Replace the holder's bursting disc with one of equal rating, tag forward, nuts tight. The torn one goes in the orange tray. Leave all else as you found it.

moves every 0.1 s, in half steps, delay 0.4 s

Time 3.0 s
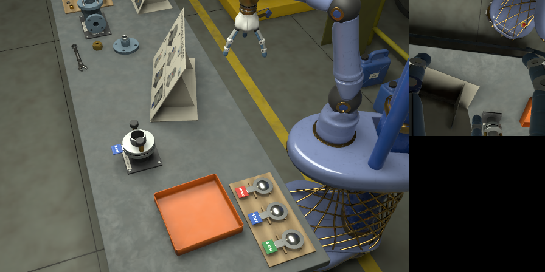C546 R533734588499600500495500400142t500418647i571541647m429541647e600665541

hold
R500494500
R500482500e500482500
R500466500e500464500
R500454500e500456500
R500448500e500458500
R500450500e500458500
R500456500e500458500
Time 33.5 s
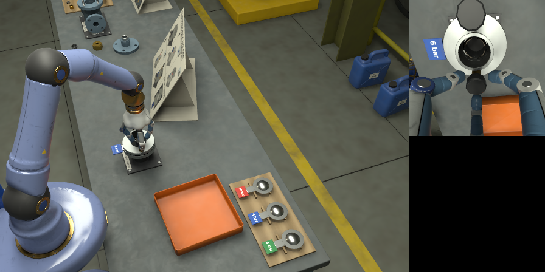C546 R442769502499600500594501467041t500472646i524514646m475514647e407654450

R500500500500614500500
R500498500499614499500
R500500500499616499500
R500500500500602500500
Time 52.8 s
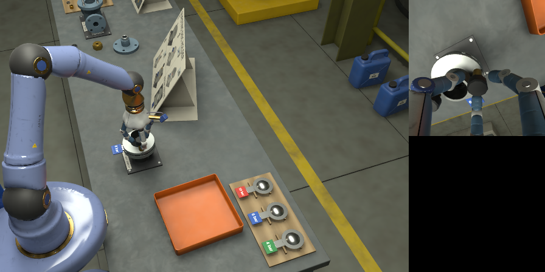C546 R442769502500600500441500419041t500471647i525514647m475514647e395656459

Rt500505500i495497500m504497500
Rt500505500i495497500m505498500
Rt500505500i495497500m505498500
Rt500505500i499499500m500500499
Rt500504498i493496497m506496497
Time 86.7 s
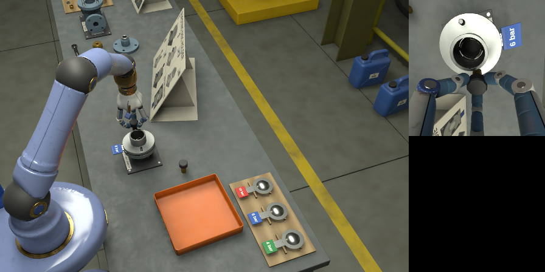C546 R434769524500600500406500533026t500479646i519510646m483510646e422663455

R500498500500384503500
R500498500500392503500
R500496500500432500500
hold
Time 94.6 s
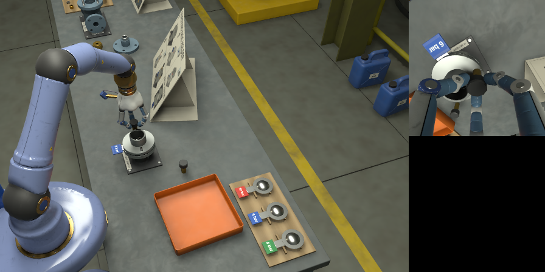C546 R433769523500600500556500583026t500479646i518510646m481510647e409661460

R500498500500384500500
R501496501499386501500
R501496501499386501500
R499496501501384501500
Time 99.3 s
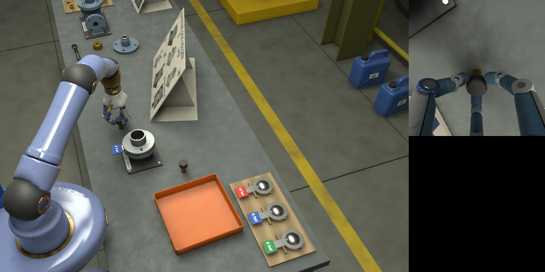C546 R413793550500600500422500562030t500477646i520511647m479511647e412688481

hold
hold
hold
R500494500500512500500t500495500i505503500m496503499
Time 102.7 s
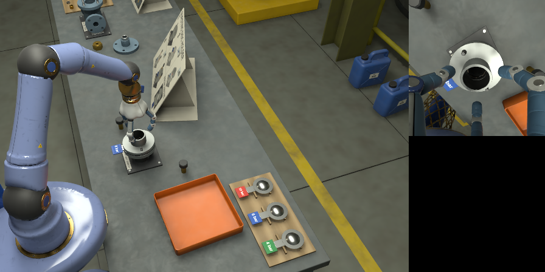C546 R438769513499600500577501436074t500455646i539522647m461523646e399657460

R500510500
hold
hold
hold
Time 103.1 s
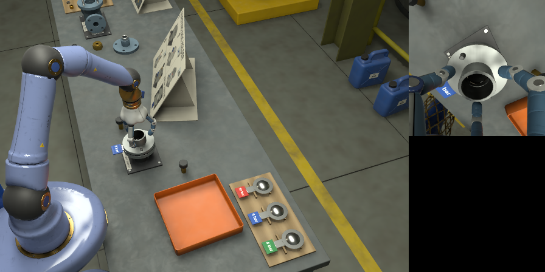C546 R438775513499600500576501436074t500455646i539522647m461523646e400660462

Rt500505500i495497500m505497500
Rt500511500i490494500m510494500
Rt500512500i490494500m510494500
R500500500499500499500t500502500i498499500m501499500
Rt500511497i485491495m514492495
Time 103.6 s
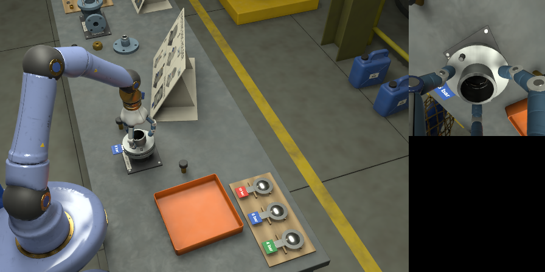C546 R438776513499600500577501436074t500455646i538522647m461523646e400660463

Rt500528488i466480481m534481482
Rt500540478i453473463m547473464
Rt500541476i452473460m548472461
hold
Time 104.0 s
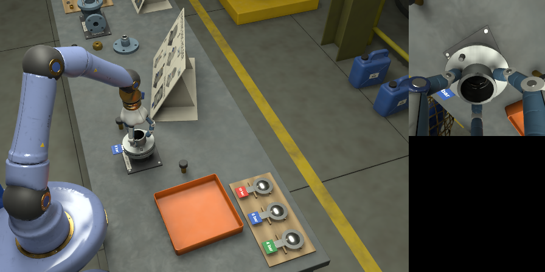C546 R438776513500600500577500436056t500464647i531518647m469518647e400660463

hold
Rt500539477
hold
R501494499
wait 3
R500490500
R500484500
R499474499
R499464499
R501452499
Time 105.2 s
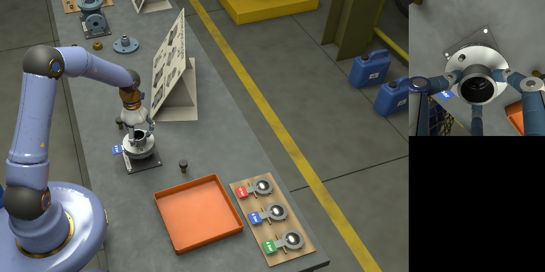C546 R438776513500600499577500436049t500468645i528517646m471517645e400661463

R507452502
R521462505
R541472512
R564484520
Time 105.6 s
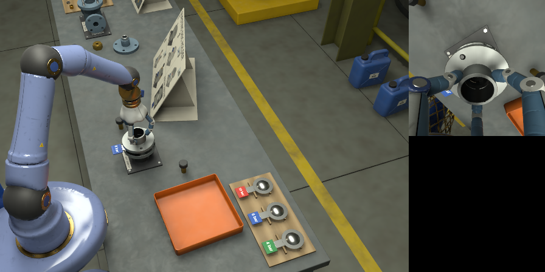C546 R438772512500600499577500436049t500468645i528517646m471517646e399659461

R581496523
R588508525
R590518526501498499500
R584534526
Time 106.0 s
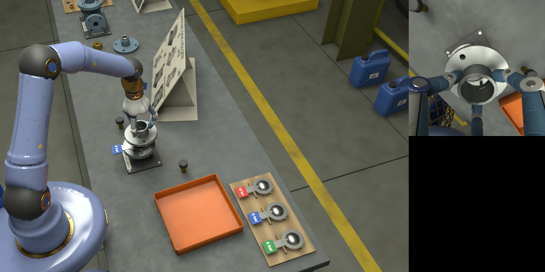C546 R442765514500600500577500436049t500468645i528517646m471517646e400658460

R573550523
R556564519
R539572516
R525572509
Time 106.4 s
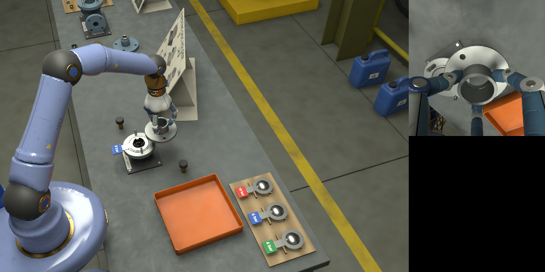C546 R460767520500600499577500436049t500468645i528517646m471517646e411667467

R514564506
R504548502
R499530501
R497514500
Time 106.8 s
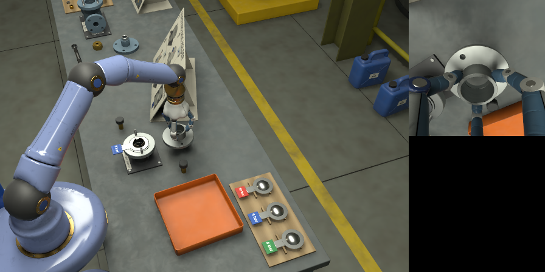C546 R473782524499600499577500436049t500468645i528517646m471517646e421682473

R499504499
hold
hold
hold
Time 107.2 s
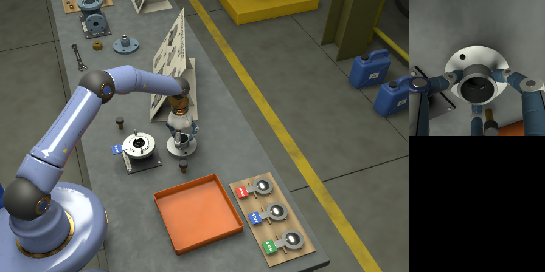C546 R475794525500600500577500436049t500468645i528517646m471517646e425690476

Rt500500499i483491493m517490493
Rt500486500i512507500m477513501
Rt500483499i516510499m475515501
Rt500486498i518512498m474518500
R499506499t500500501i504503500m488508498
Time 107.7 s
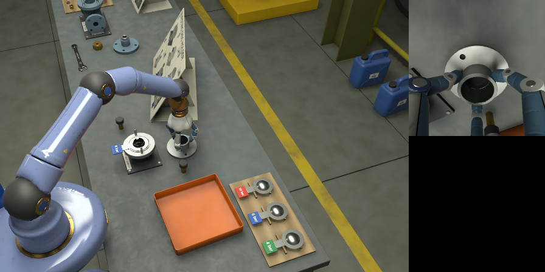C546 R475795525500600500577500436049t500468645i528517646m471517646e425690476

Rt500508502i494496501m501499499
Rt500509502i491494502m506495500
R500500500m506496500
hold
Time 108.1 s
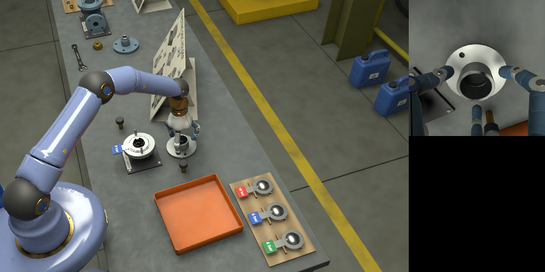C546 R475794525500600500577500436088t500452644i542524645m449530647e425690476

Rm502499500
hold
hold
hold
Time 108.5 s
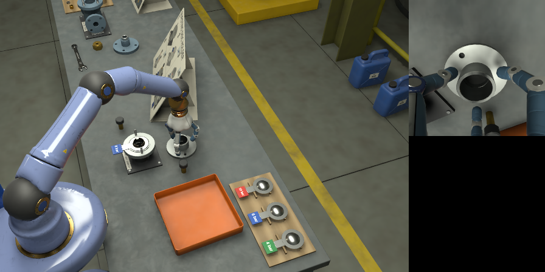C546 R475795525500600500577500436076t500460646i536521646m451528646e425690476

hold
R500502500
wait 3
R500490500
R499478499
R493464498500502500500
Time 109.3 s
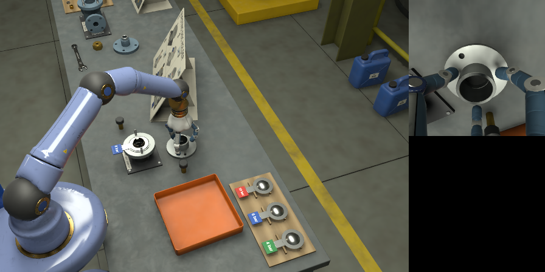C546 R475796525500600500577500436074t500460646i535520647m453527646e425691476

R486452497500506500500
R469442493500516500500
R449438490500526500500
R427440483500538500500
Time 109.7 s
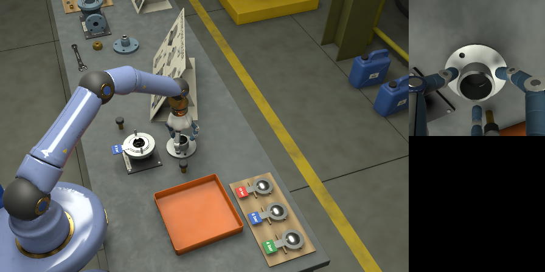C546 R475794525500600500577500436074t500460646i535520647m453527646e424689476

R412444478499544501500
R402452473499548501500e417440478
R399462471499550501500
R398476466499550501500
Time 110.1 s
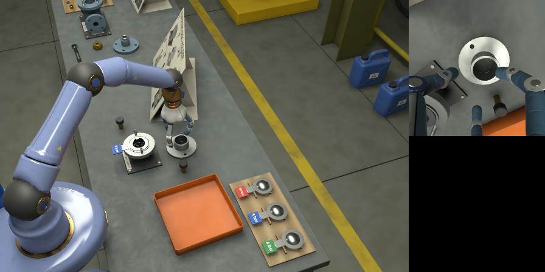C546 R469782524500600501569500428074t500460646i535520647m453527646e418679473

R400490462499548501500
R401506461499548501500
R408518462497550500500
R422526466497546500500
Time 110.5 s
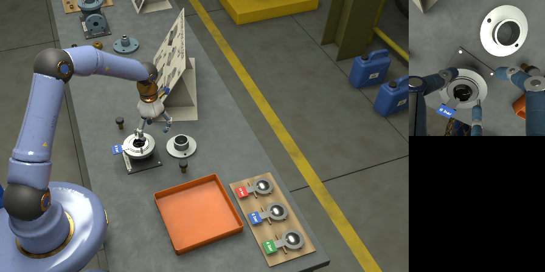C546 R449772518500600501541501409074t500460646i535520647m453527646e401665468

R435528471499538501500
R454522477499528501500
R471514486499518501500
R487506495
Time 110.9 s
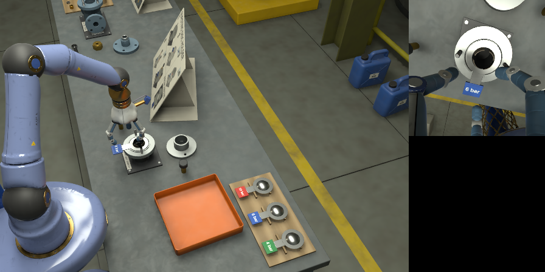C546 R428772510501600501506501400074t500460646i535520647m453527646e387658461

R496502498
hold
hold
R500504500
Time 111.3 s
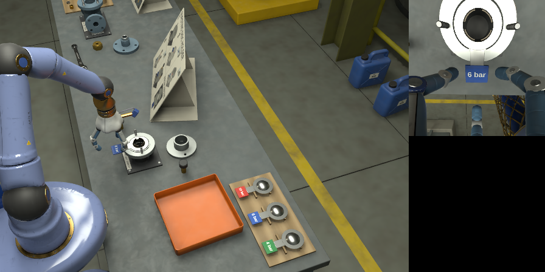C546 R418777505501600500484500401074t500460646i535520647m453527646e381657460

R500510500
R500518500
R500522500
R500522500
R499520499
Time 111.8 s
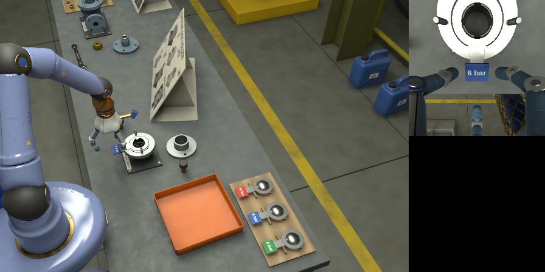C546 R417778505500600500483500401074t500460646i535520647m453527646e381657461

R499512499
R500506500
hold
hold
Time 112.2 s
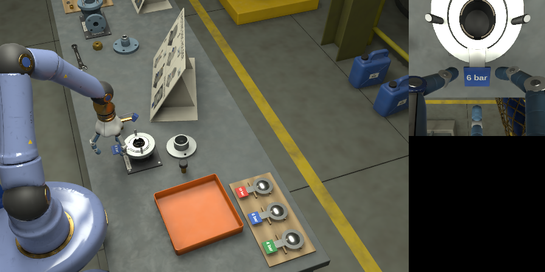C546 R417782505500600500483500401074t500460646i535520647m453527646e382659463

R501500499
hold
R500500500t500509500i492495500
Rt500513500i488493500
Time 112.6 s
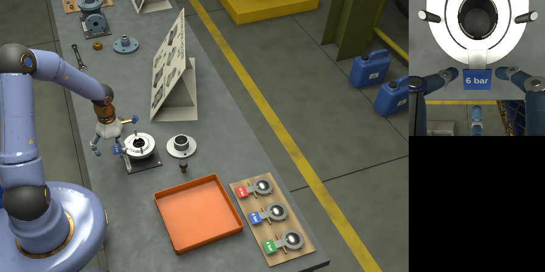C546 R417784505500600500483500401074t500460646i535520647m453527646e382660464

hold
Rt500507500i493496499
Rt500509499i490494498
Rt500513499i487491497
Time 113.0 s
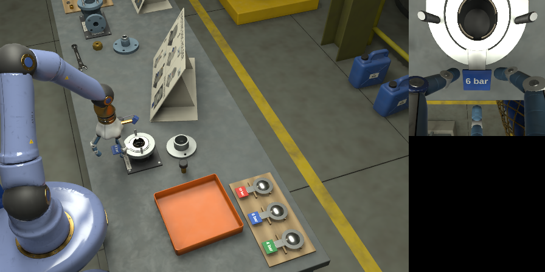C546 R417784505500600500483500401067t500465646i531518647m453527646e382660464

Rt500515497i484487495
Rt500516495i482484492
Rt500517492i480480489
Rt500517490i479478488
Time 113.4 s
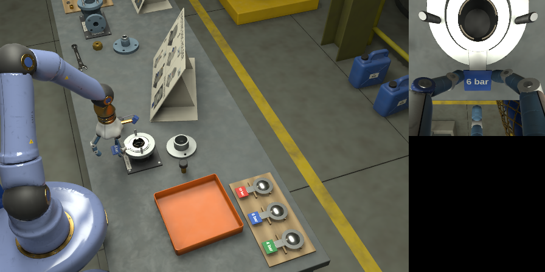C546 R417784505500600500483500401061t500471648i526517648m453527646e382660464

hold
hold
hold
R499496499
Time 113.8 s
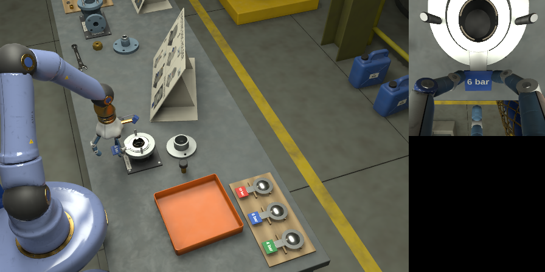C546 R417784505500600500483500401060t500472648i526517648m453527646e382660464

R499492499
R501486499
R501478499
R504472502
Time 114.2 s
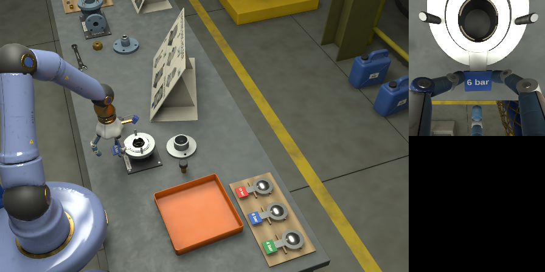C546 R417784505500600500483500401060t500472646i526517648m453527646e382660464

R507466502
R511458503500502500500
R515454505
R522452507
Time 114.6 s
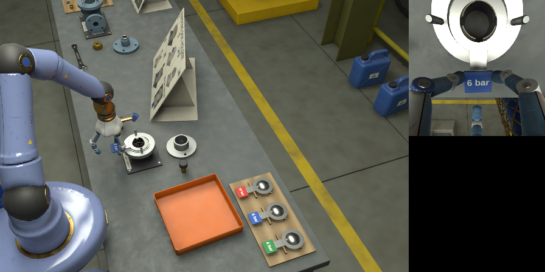C546 R417781505500600500483500401060t500473646i525518648m453527646e382659462

R529450511
R536452513
R540456514
R542458516
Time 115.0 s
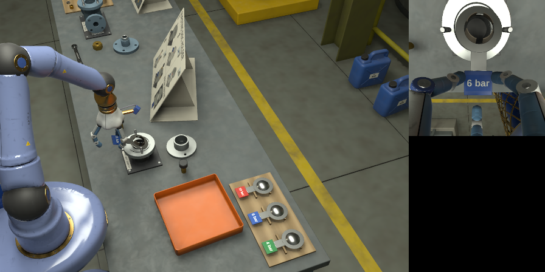C546 R420772506500600500483500402059t500473646i524519648m453527646e382655458

R540456514
R535452511
R531448507500498500500
R531454496500494500500
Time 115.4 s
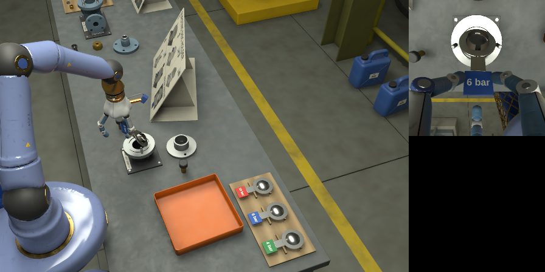C546 R429761509500600500482500402059t500473646i524519648m453527646e385654456

R538466482500490500500
R551484464500484500500
R561498449500478500500
R570510438500472500500
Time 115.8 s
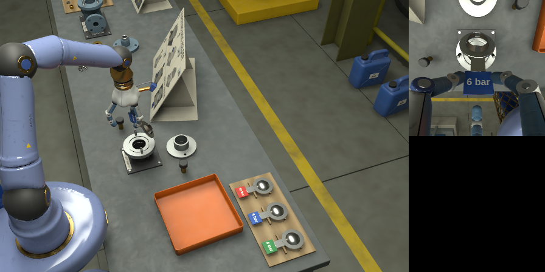C546 R435752511500600500484500401059t500473646i524519648m453527646e387653455

R573516432500470500500
R574518429500468500500
R574518429500468500500
R574518426500470500500
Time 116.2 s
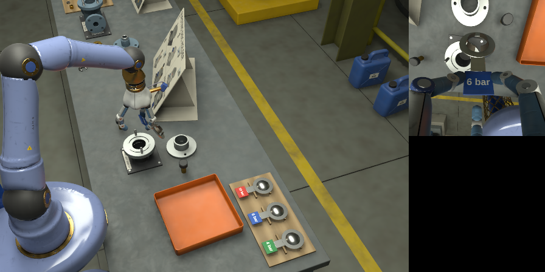C546 R447749502500600500497500400059t500473646i524519648m453527646e392652452

R572518428501470499500
R574518429500468497500
R574518429499468499500
R574518429500470500500
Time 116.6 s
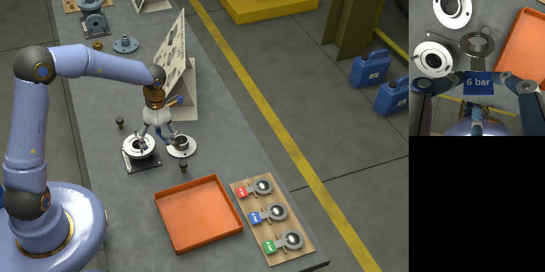C546 R463753487499600500521500402059t500473646i524519648m453527646e401652450

R572518431500470500500
R566516436501470499500e546518493
R556514446500474497500e540516493
R541510459500482497500
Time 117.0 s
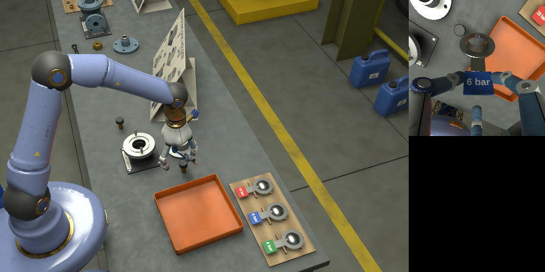C546 R479757472499600500542500409059t500473646i524519648m453527646e412653447

R527504473500488500500
R512502486500494500500
R503500497
hold
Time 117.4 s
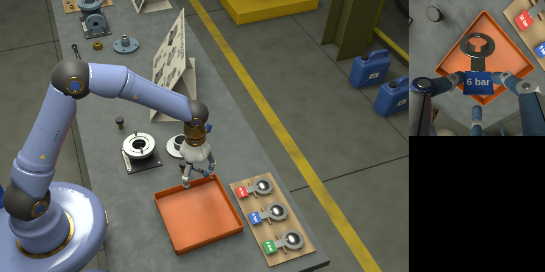C546 R492761459500600500560500420059t500473646i524519648m453527646e422657446

hold
R500506497
R497518494
R495534488
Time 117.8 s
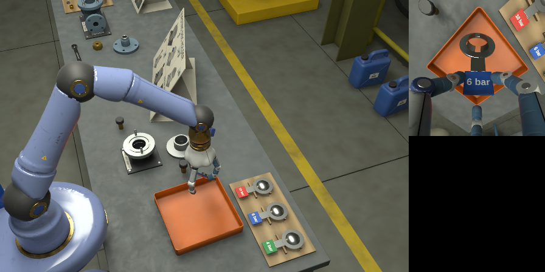C546 R495762457499600500563500422059t500473646i524519648m453527646e425658445

R492546483
R492552480
R491556481
R491550478
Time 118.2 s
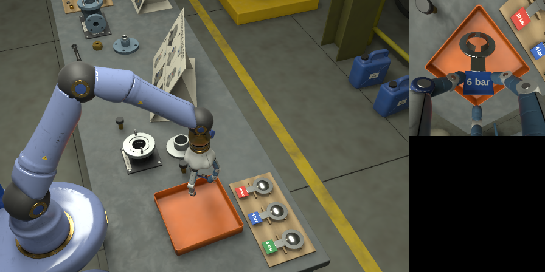C546 R494766456499600500563500422059t500473646i524519648m453527646e427659445

R490544474
R486540467
R484540463
R484544463
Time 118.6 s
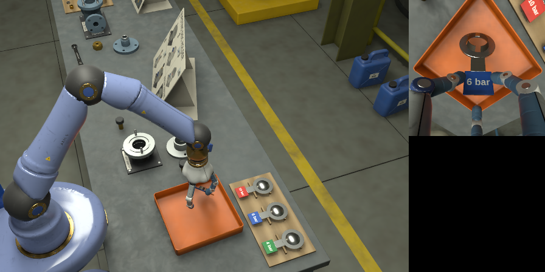C546 R493776452499600500563500422059t500473646i524519648m453527646e430661445

R487550466
R490550471
R492546480
R493540487
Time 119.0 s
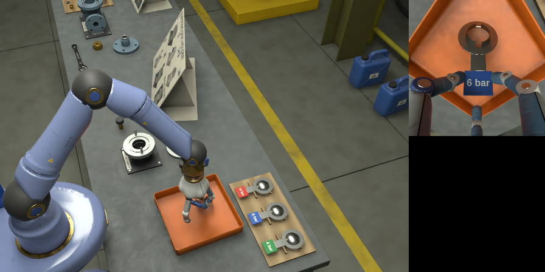C546 R490785445500600500563500422059t500473646i524519648m453527646e433663444

R496530493
R499518496
R499510499
R499504499
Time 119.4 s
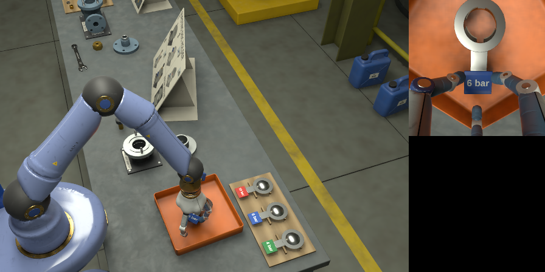C546 R488796440499600500563500422059t500473646i524519648m453527646e439667442

hold
hold
Rt500492500i507504500m489506500
Rt500485500i513507500m487507500
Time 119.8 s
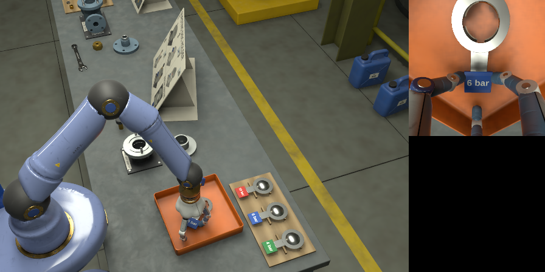C546 R488800439500600500563500422059t500473646i524519648m453527646e442670442

Rt500481499i518511499m488507500
Rt500491500i510505499
Rt500501501i501498499
Rt500506501i496494499
Rt500504501i496495500
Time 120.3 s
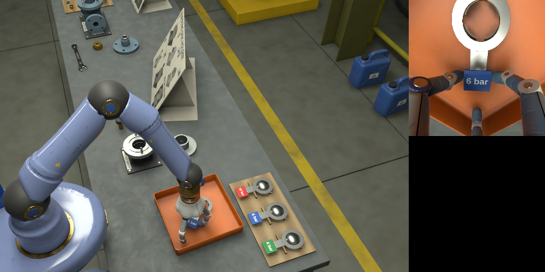C546 R488800439500600500563500422073t500466646i528521648m444532647e442670442

Ri498497500
Ri499498500
hold
hold
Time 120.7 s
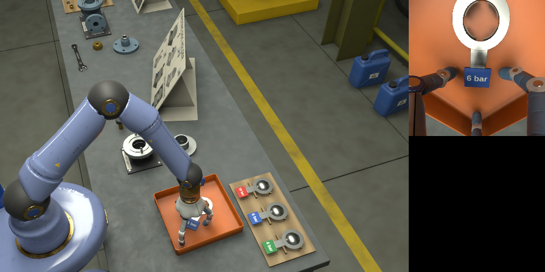C546 R488800439500600500563500422088t500459646i536523647m439535647e442670442

R500490500
R500480500
R506464500500502500500
R513452502500506500500
R534450504500514500500
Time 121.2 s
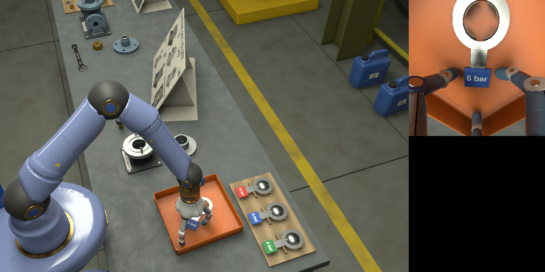C546 R488799439500600500563500422084t500461647i534520647m439535647e442670442

R556456508500524500500
R582468509500536500500
R600478511500542500500
R610488513500546500500
